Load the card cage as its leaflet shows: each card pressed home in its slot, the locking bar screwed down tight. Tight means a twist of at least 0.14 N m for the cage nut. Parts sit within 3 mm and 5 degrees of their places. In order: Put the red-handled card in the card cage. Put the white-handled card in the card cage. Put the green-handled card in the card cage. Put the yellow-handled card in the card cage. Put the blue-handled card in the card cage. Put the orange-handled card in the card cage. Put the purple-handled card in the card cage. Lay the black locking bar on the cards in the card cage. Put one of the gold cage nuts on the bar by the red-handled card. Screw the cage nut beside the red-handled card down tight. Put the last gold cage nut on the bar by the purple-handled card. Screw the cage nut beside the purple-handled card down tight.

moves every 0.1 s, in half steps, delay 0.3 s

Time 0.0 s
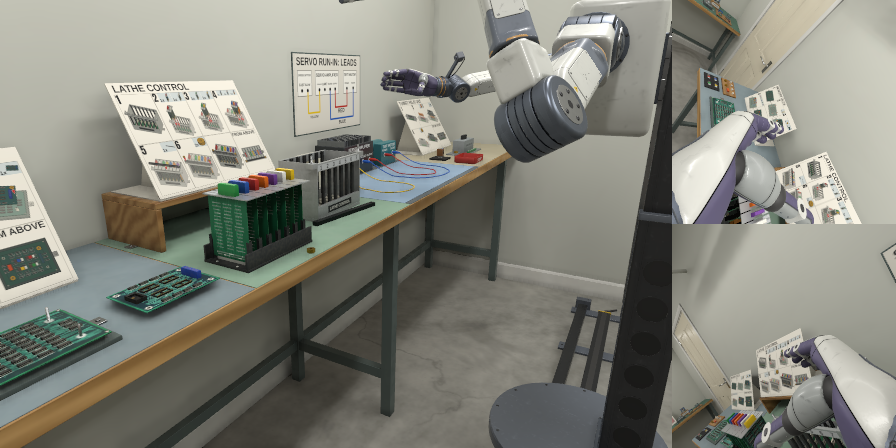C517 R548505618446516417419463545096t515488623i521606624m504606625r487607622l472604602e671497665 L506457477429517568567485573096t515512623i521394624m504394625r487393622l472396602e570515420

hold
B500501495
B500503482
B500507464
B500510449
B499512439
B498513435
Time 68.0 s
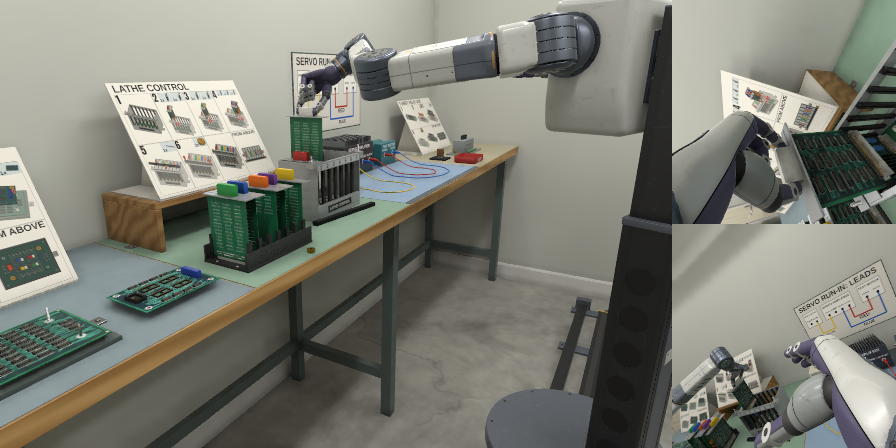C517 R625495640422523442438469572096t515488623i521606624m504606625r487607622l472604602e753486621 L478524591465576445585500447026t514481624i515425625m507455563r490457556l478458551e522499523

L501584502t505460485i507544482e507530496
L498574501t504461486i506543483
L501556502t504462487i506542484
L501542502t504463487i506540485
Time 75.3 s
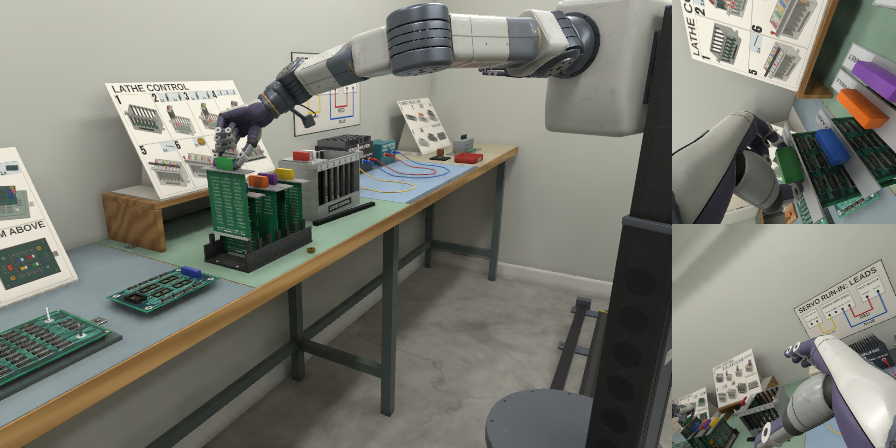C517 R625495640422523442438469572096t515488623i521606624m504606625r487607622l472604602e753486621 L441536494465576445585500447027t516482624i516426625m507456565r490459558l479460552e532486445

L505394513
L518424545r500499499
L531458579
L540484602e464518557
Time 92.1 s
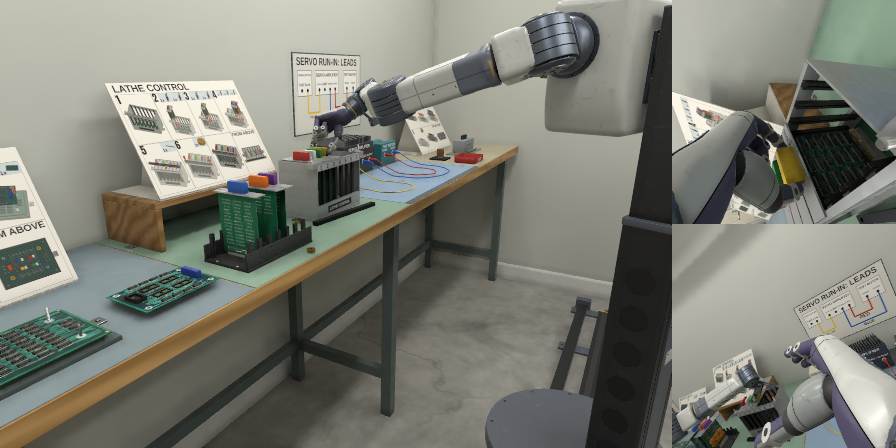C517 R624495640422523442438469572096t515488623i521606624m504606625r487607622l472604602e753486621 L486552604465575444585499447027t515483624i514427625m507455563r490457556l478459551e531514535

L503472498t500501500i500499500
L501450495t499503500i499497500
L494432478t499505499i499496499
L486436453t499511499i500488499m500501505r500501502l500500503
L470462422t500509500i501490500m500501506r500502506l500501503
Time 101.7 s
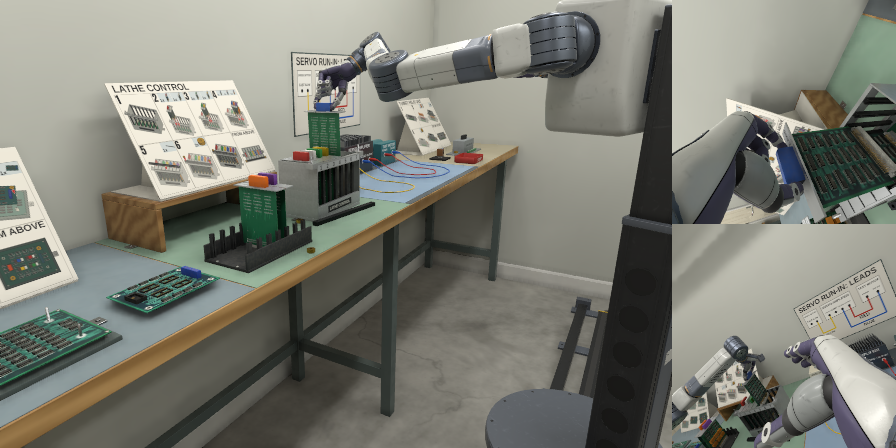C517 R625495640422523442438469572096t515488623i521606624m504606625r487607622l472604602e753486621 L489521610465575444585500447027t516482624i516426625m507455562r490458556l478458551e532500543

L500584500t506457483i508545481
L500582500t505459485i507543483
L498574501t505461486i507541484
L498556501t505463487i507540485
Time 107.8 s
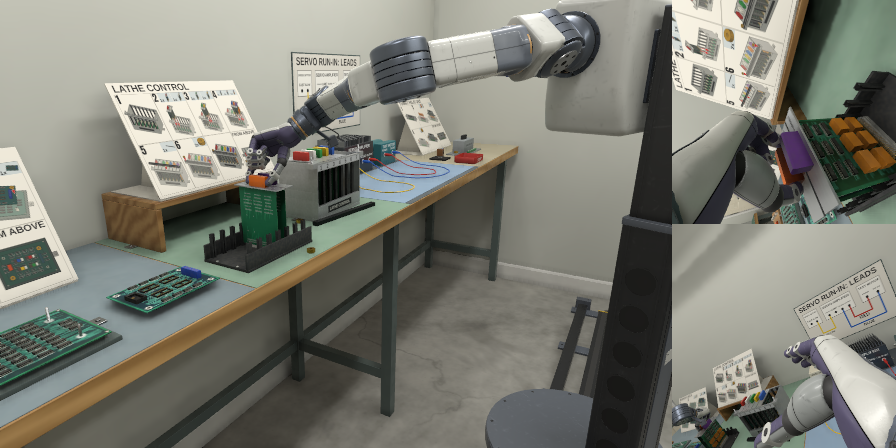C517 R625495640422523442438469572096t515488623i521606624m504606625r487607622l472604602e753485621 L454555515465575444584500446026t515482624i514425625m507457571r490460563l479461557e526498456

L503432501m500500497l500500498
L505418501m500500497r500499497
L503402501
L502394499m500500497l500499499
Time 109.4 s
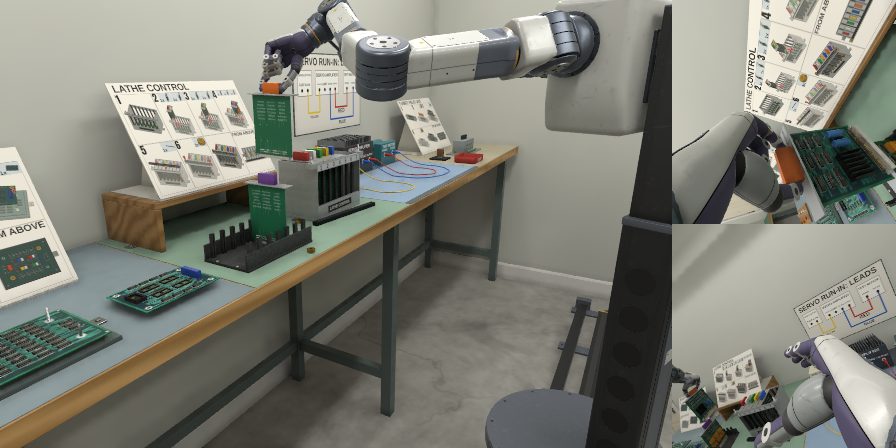C517 R624495640422523442438469572096t515488623i521606624m504606625r487607622l472604602e753485621 L464505539465575444584500446027t515482624i514426625m507455562r490457556l478459551e518497478

L543498607e498496599
L543498607e505496602
L542500605t500470492l500499500
L544500604
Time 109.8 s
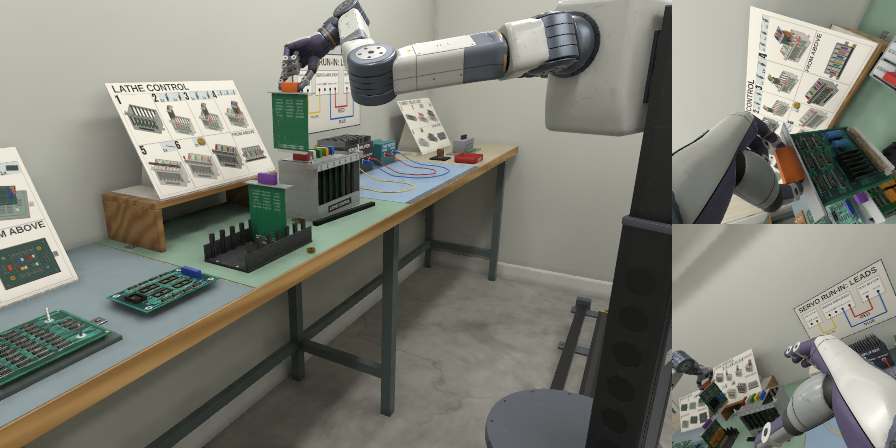C517 R624495640422523442438469572096t515488623i521606624m504606625r487607622l472604602e753486621 L473505561465575444584500446027t515482624i514426625m507455562r490457556l478459551e517499499

L544500604
L543498607
L544498609
L543498607
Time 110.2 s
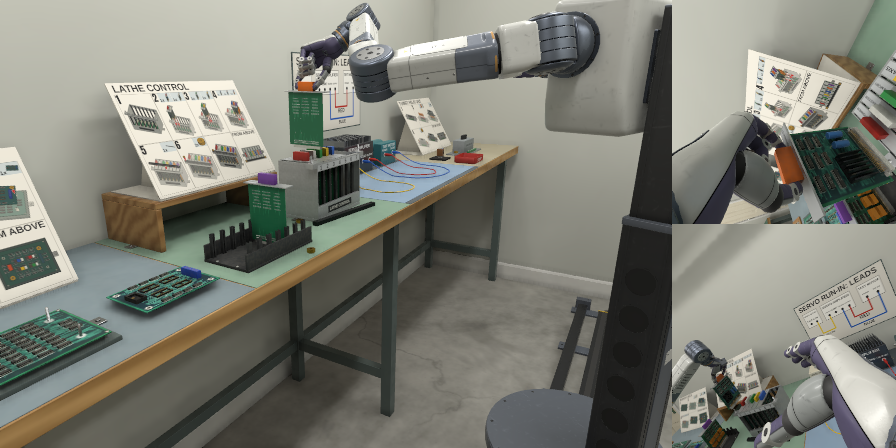C517 R624495640422523442438469572096t515488623i521606624m504606625r487607622l472604602e753486621 L480505579465575444584500446027t514482624i514425625m507455562r490457556l478458551e519498514

L544498604
L542500601
L537518585
L527534565
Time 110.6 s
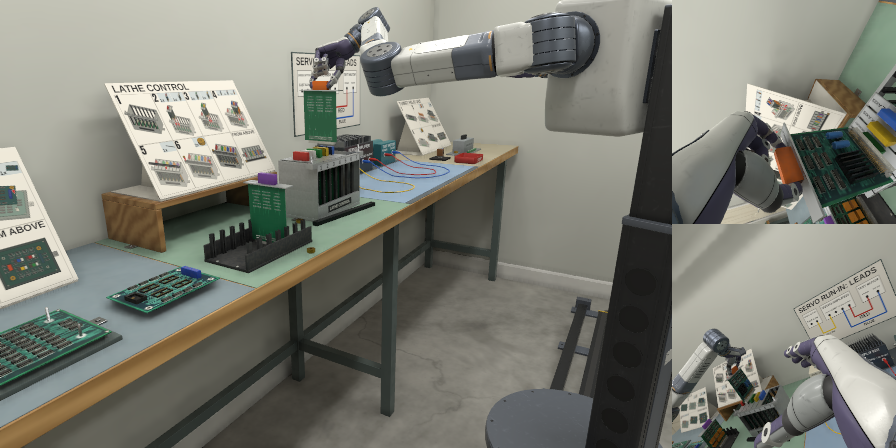C517 R624495640422523442438469572096t515488623i521606624m504606625r487607622l472604602e753486621 L490505603465575444585500447027t514482624i514425625m507455562r490457556l478458551e529495540

L514546536e521510523
L504544511
L499528498
hold
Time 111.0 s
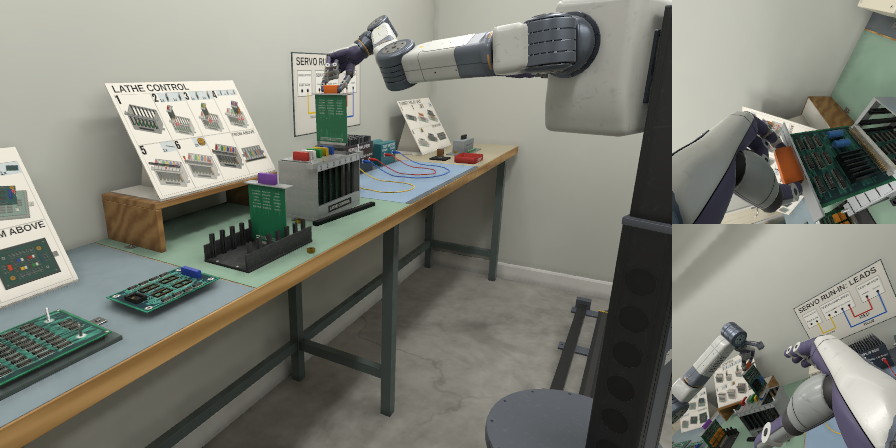C517 R625495640422523442438469572096t515488623i521606624m504606625r487607622l472604602e753486621 L495509617465575444584500446027t514482624i514425625m507455562r490457556l478458551e537494550

hold
hold
hold
L497506502499500498500
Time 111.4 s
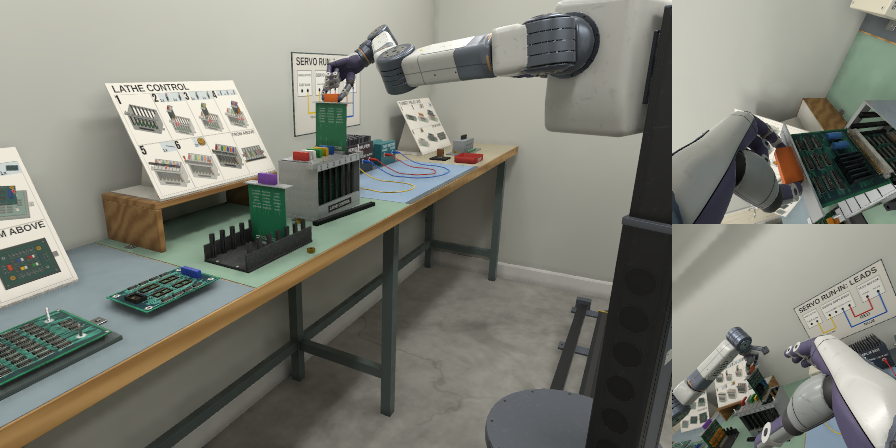C517 R624495640422523442438469572096t515488623i521606624m504606625r487607622l472604602e753486621 L495514617465575444584500446027t514482624i514425625m507455562r490457556l478458551e537496551

L496514505
L496520505499500498500
L499520503
L501520502
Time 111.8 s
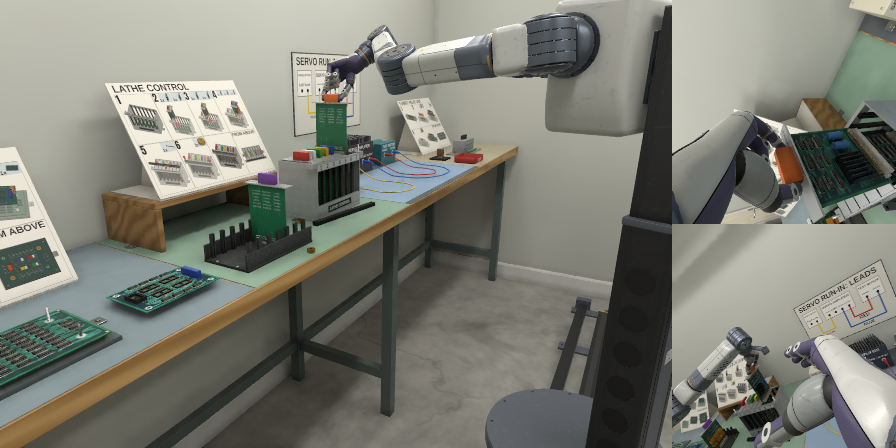C517 R624495640422523442438469572096t515488623i521606624m504606625r487607622l472604602e753486621 L495516618465575444584499446027t514482624i514425625m507455562r490457556l478458551e538496551

L502518499
L500510500
hold
hold
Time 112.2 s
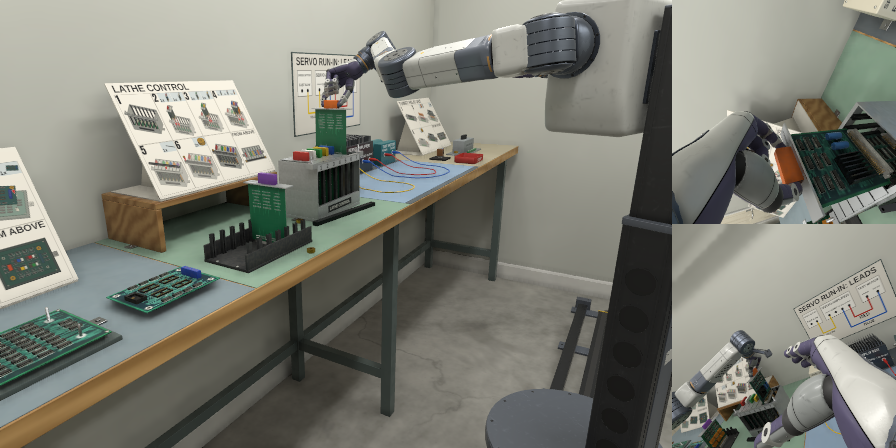C517 R625495640422523442438469572096t515488623i521606624m504606625r487607622l472604602e753486621 L495520618466575444584499446027t514482624i514425625m507455562r490457556l478458551e538498551

hold
L502516499t503459485i507541484
L502534499t504456483i508543482
L499556498t504454481i508545480
L500568500i507546480
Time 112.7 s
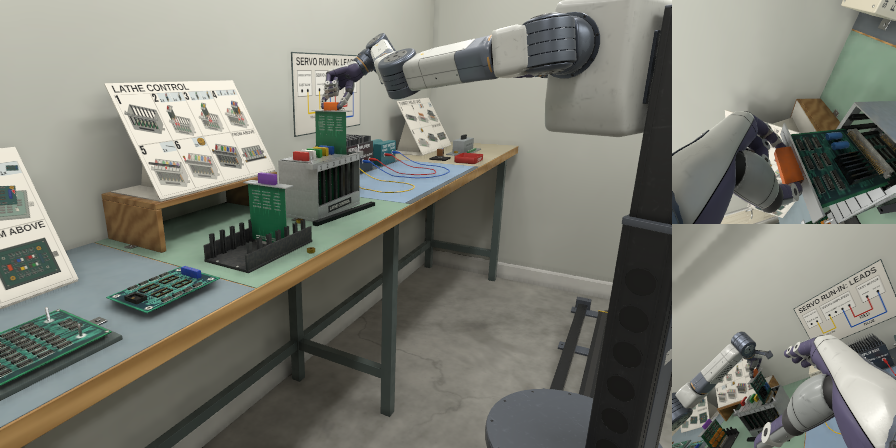C517 R625495640422523442438469572096t515488623i521606624m504606625r487607622l472604602e753486621 L495521618465575444584499446027t514482624i514426625m507455562r490457556l478458551e538499551

L500580500t503456482
L500584500t504458483i507545481
L497592499t506459484i507544482
L496590500t506461485i507544483
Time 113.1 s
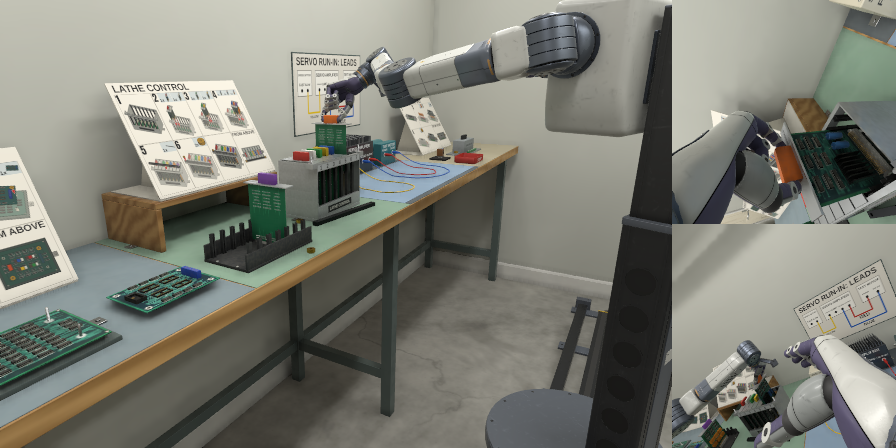C517 R625495639422523442438468572096t515488623i521606624m504606625r487607622l472604602e753486621 L495533618465575444585499447026t513480624i514424625m507455562r490457556l478458551e539506550

L498564504t505461486
L499542503i506542484
L499536503t503461486i505541485
L499538503e503508498
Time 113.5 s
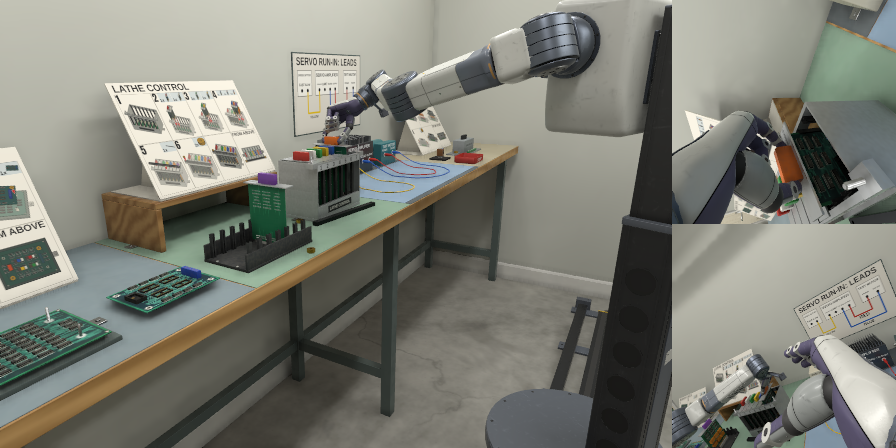C517 R624495640422523442438469572096t515488623i521606624m504606625r487607622l472604602e753486621 L495548618465575444585499447026t515481624i515425625m507455562r490457556l478458551e541512549

L498536501
L498538501t505462487i506540485
L497534502
L497528502t507462487i507542485
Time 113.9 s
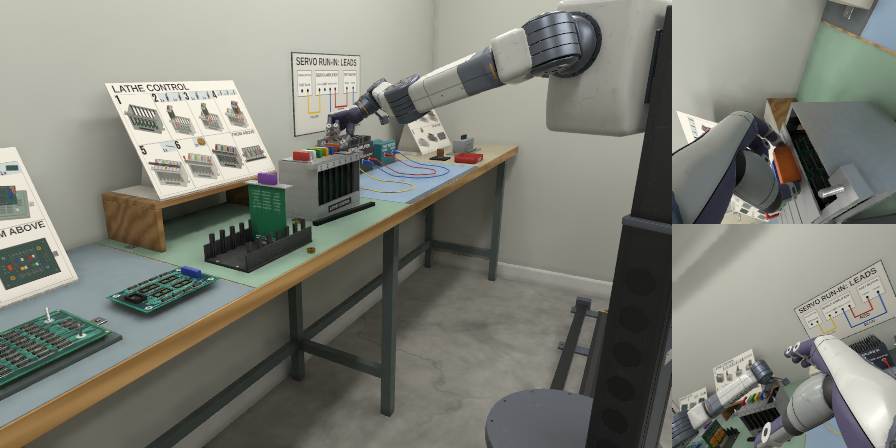C517 R625494639422523442438468572096t515488623i521606624m504606625r487607622l472604602e753485621 L495553618465575444585500447026t512480624i515424625m507455562r490457556l478458551e542514549

L496510500
L496494500
L497492502
L498494501t505462487i507540485
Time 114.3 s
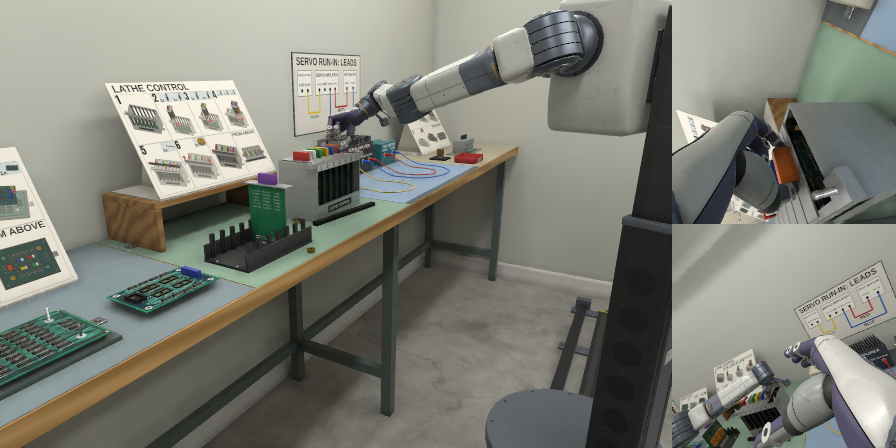C517 R626494639422523442438468572096t515488623i521606624m504606625r487607622l472604602e753485621 L495553618464575444585501447026t511480624i514424625m507455562r490457556l478458551e542514550

Lt504462487i507538486
Lt503463488i506537487
L501496502
Lt501481496i503520496
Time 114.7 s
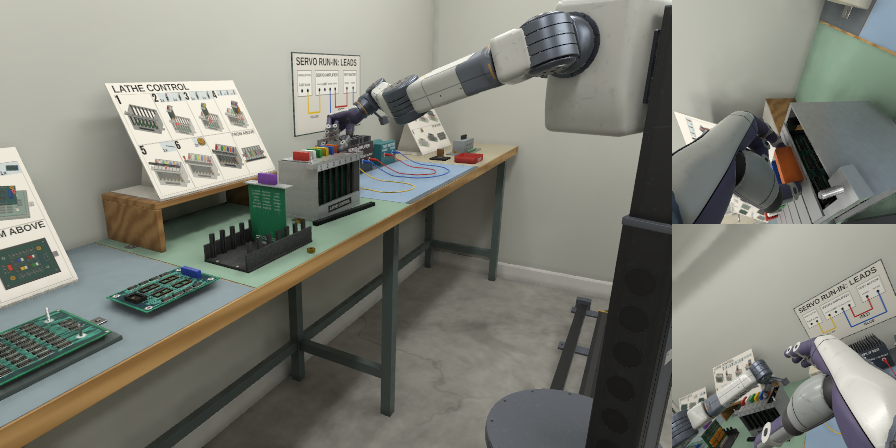C517 R625495640422523442438469572096t515488623i521606624m504606625r487607622l472604602e753486621 L495552618465575444584499446027t514481624i514425625m507455562r490457556l478458551e542514549

Lt499500500i498501500
Lt498502500i497498500
Lt499504500i498496500
L503498501t500510499i499490499m500501503r500501502l500501501
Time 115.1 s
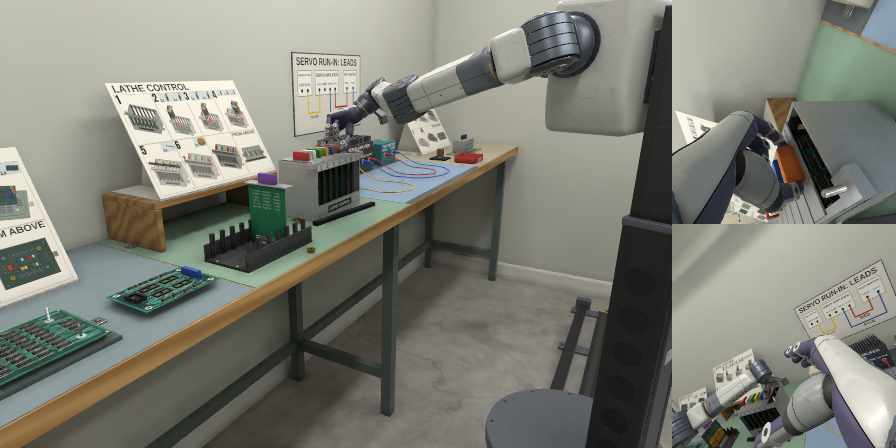C517 R624495639422523442438468572096t515488623i521606624m504606625r487607622l472604602e753486621 L495552618465575444585499447028t515483624i516425626m507455562r490457556l478458551e541514549

Lt500512499i499487499m500501506r500502505l500500503
Lt500507500i500493500r500501504l500501503
Li500499500m500500506r500502506l501502506
L499488498t501499500i501502500m500500506r500501505
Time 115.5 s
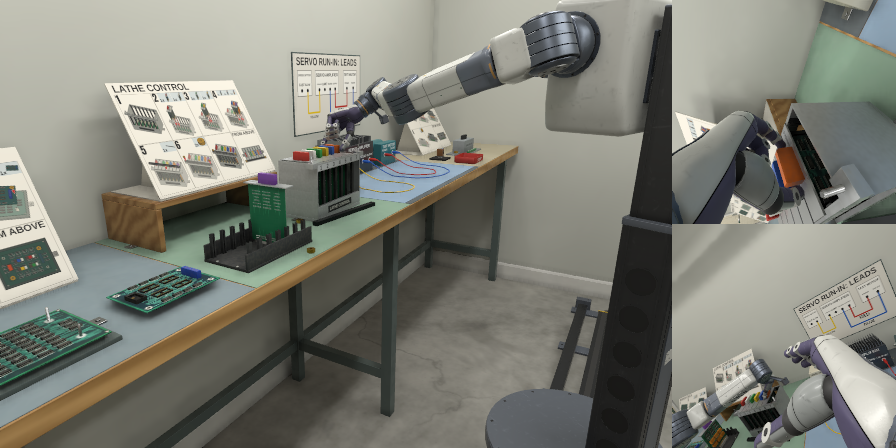C517 R625495640422523442438469572096t515488623i521606624m504606625r487607622l472604602e753486621 L495552618465575444584499446038t515489624i514417625m507455564r490457557l478459552e541514549

L499466498l500500503
L495446487t500499500r500500502l500500502
L487436466r500500502
L474448434m499501501
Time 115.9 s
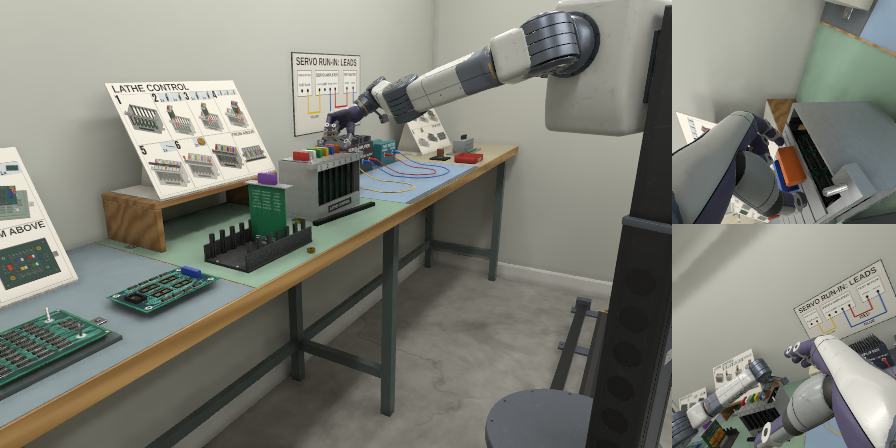C517 R625495640422523442438469572096t515488623i521606624m504606625r487607622l472604602e753486621 L495550618465575444584499446044t515494624i515414625m507456572r490459564l478461558e541514549

L462472406e440504412
L458494390e441510393
L456502387
L456502387
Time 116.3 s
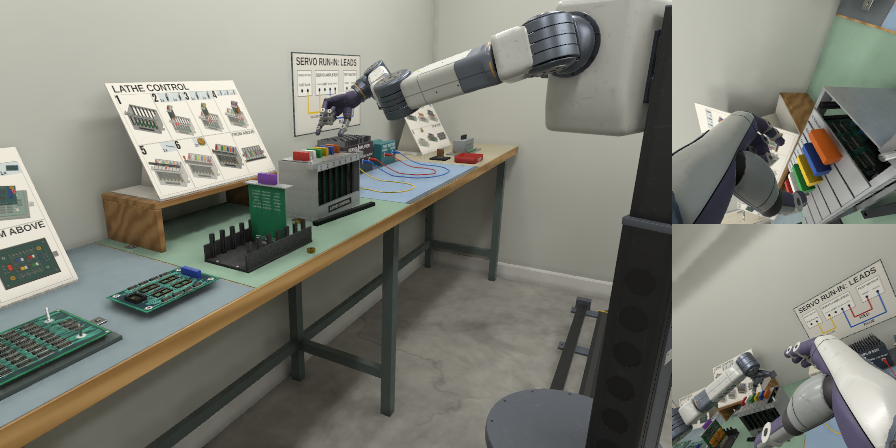C517 R625495640422523442438469572096t515488623i521606624m504606625r487607622l472604602e753486621 L491539606465575444584499446043t515493624i515414625m506457574r490459566l478461559e532511538

L456500387500498500500
L457500386
L458500387
L456500387e484484388
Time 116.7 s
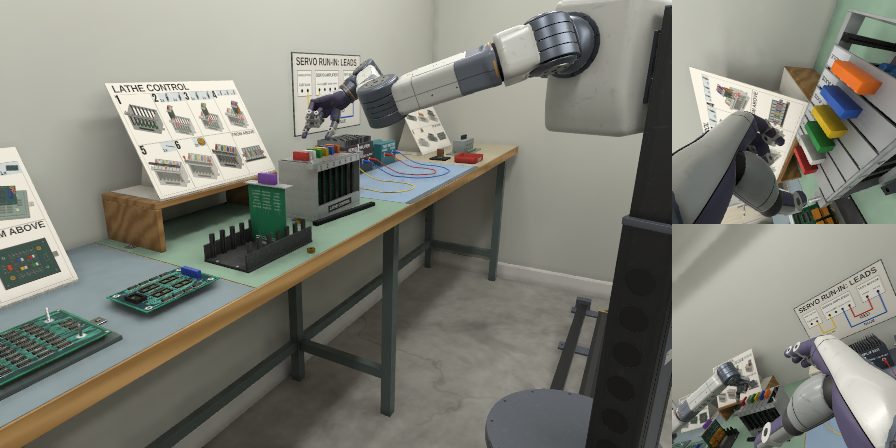C517 R625495640422523442438469572096t515488623i521606624m504606625r487607622l472604602e753486621 L483539586465575444584499446043t515493624i515414625m506457574r490459566l478461559e524513521

L456500387
L457500388
L457500388
L456500387502500499500
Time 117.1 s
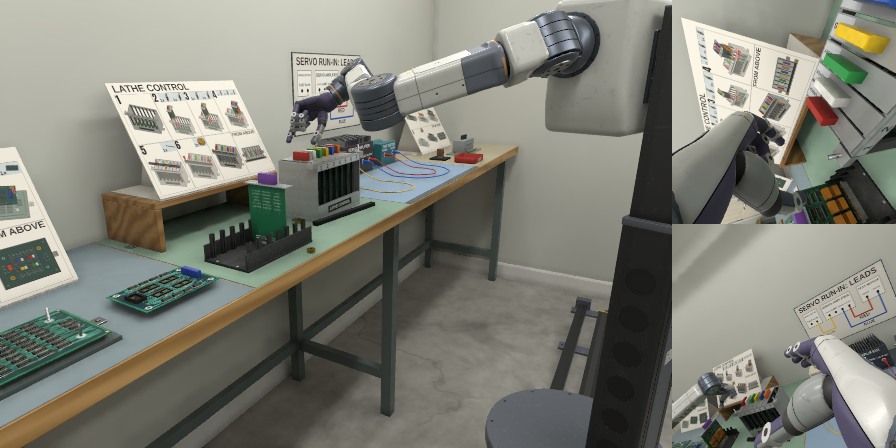C517 R625495640422523442438468572096t515488623i521606624m504606625r487607622l472604602e753486621 L474539563465575444585499447043t515493624i515414625m506457574r490459566l478461559e520512498

L456500387
L459508392
L462522402
L472542426
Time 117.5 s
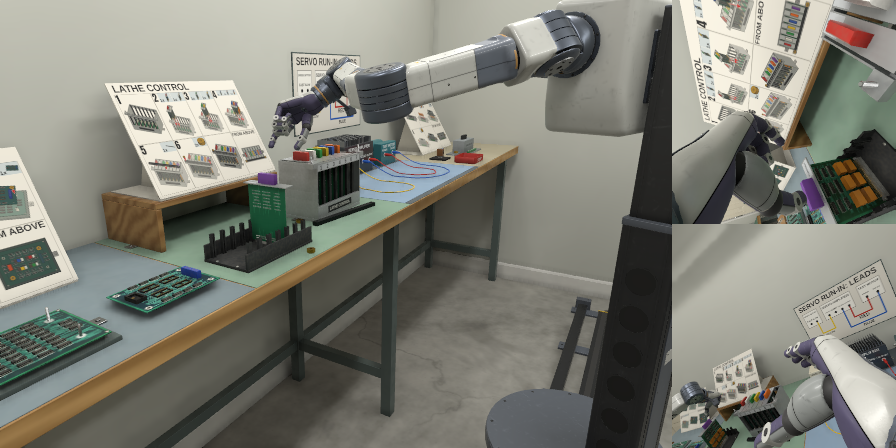C517 R625495640422523442438469572096t515488623i521606624m504606625r487607622l472604602e753486621 L465539541466576444585499447043t515493624i515414625m506457574r490459566l478461559e521507476

L484562458
L495566487
L497554499
L499534503
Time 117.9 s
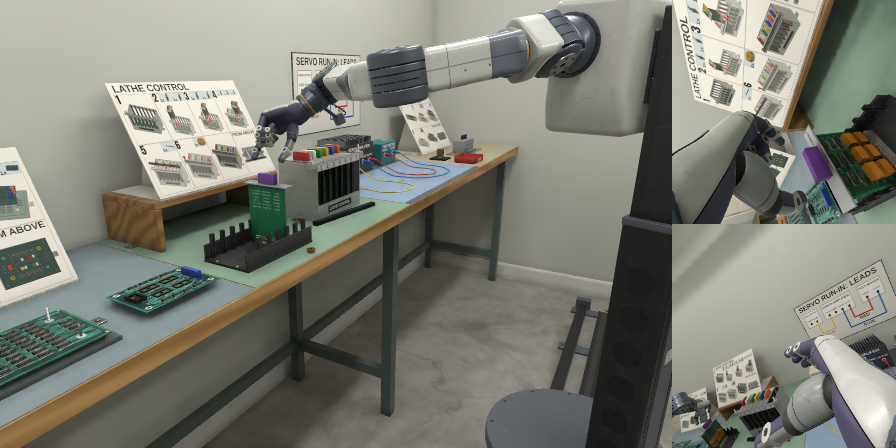C517 R625495639422523442438468572096t515488623i521606624m504606625r487607622l472604602e753486621 L458547522466576445585499447043t515493624i515414625m506457574r490459566l478461559e525500459

L500516500
hold
hold
hold
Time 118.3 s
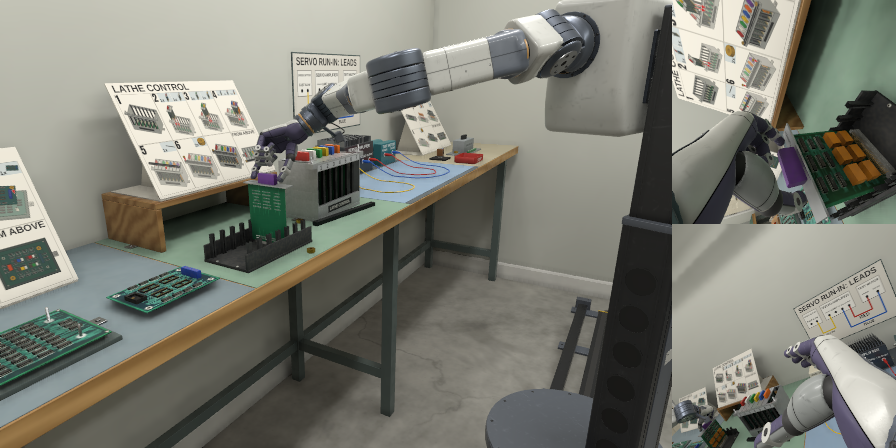C517 R625495640422523442438469572096t515488623i521606624m504606625r487607622l472604602e753486621 L458555522466576444585499447043t515493624i515414625m506457574r490459566l478461559e525502460

L502500499499500503500t500494500i500507500
L503502498t500488500i500513500
Lt500488500i500513500
Lt500490500i500511500
L499500498t500502500i500501500
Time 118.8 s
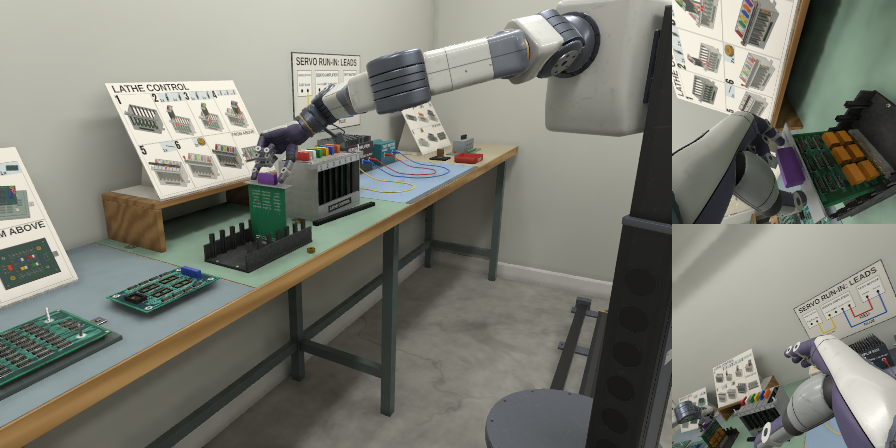C517 R625495640422523442438469572096t515488623i521606624m504606625r487607622l472604602e753486621 L458555522465575444585500447039t515490624i515417625m506457574r490459566l478461559e525502459

Lt501492499i501511498m501499499r500500499l501500499
Lt502480496i503522495m501500497r500500497l501500497
Lt503472493i504528492
Lt502473493m500500497r500500497
L500496500t502471492i503530491m500500497r500500497l501500498
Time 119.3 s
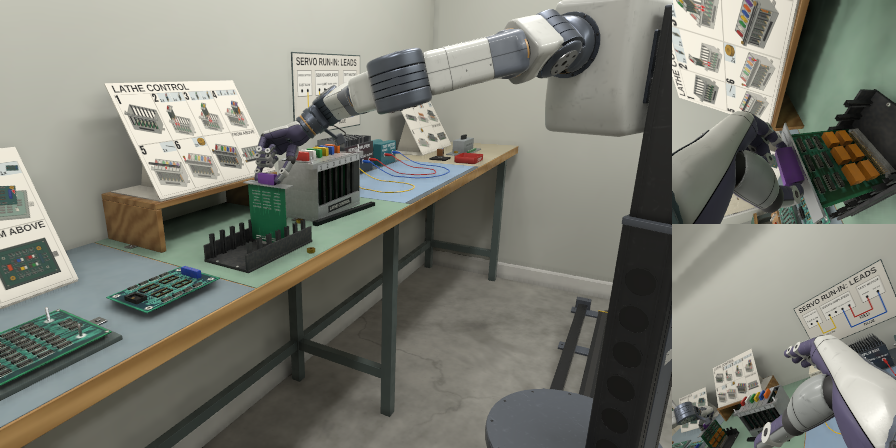C517 R625495640422523442438469572096t515488623i521606624m504606625r487607622l472604602e753486621 L458555522465575444585500447029t515484624i515424625m506457574r490459566l478461559e525502459

L502480499t502471493i503530491m500500497l501499498
L502458499m500500497r500500497l500499498
L502432499m500500497r500500497l500500498
L504416500
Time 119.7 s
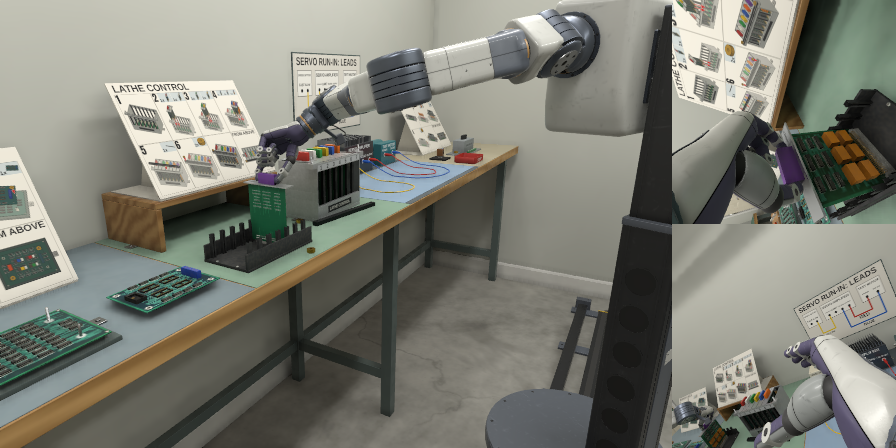C517 R625495640422523442438469572096t515488623i521606624m504606625r487607622l472604602e753486621 L458555522465575444585500447026t515482624i514426625m507457569r490460562l479460555e525502459

L503402501m500500497r500499497l500499498
L503394501
L501388502e495476503
L501386502m500499498r499499499l500499499
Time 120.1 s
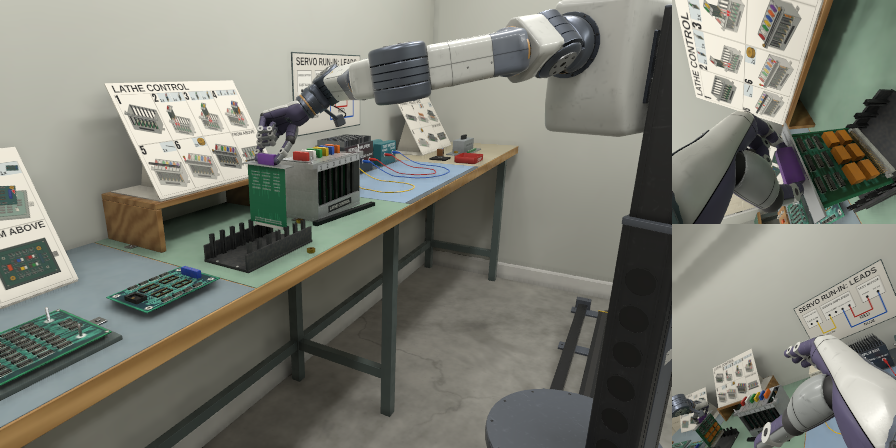C517 R625495640422523442438469572096t515488623i521606624m504606625r487607622l472604602e753486621 L459538521465575444584500447027t516483624i515426625m507457566r490459558l479460553e525498457

L502384503
L505394513
L518424545
L531458579
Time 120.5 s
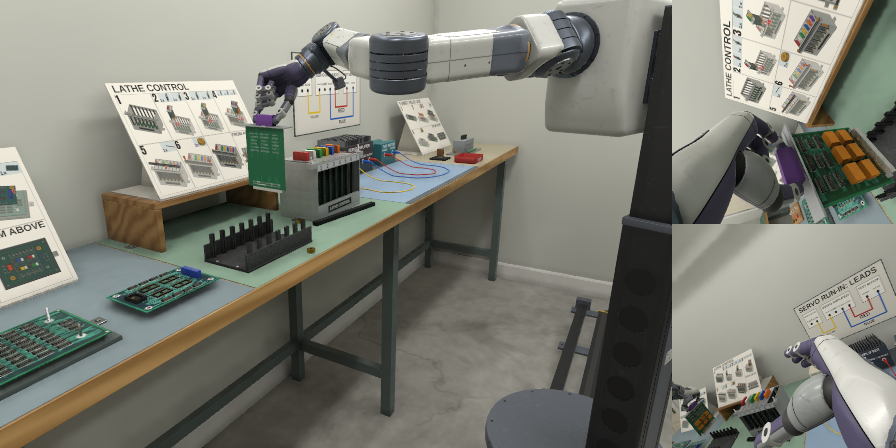C517 R624495640422523442438469572096t515488623i521606624m504606625r487607622l472604602e753486621 L459519522465575445585500447027t516483624i515426625m507456563r490458557l478458551e525494458

L541484604
L542494610
L544498609
L544500604
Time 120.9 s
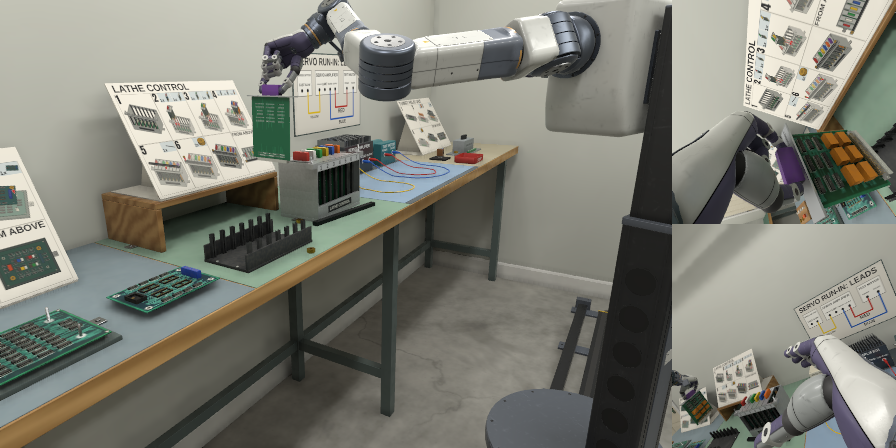C517 R624495640422523442438469572096t515488623i521606624m504606625r487607622l472604602e753486621 L464505535465576445585500447027t516483624i515426625m507456563r490458556l478458551e519497474

L544500604e496504598
L542498605
L542498605
L543500607
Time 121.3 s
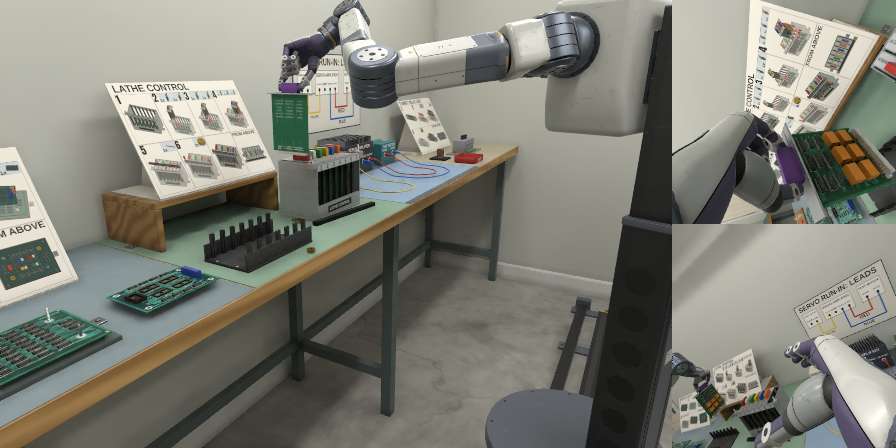C517 R625495640422523442438469572096t515488623i521606624m504606625r487607622l472604602e753486621 L473505556465575444585500447027t516483624i515426625m507456563r490458556l478458551e517500495

L545500606
L544498604501500502500
L544498604
L542498605
